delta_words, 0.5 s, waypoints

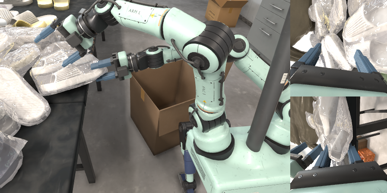R -164 413 595, -96 19 -19, 19 98 3, 44. L -278 305 550, -83 55 -10, 55 83 7, 94. Camera 1232, 3 66 75, 100 -4 0

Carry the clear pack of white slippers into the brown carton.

R right 24 down 3 near 11 cw 18 tipright 1 close 9 L right 13 down 2 away 23 tipaway 0 open 1
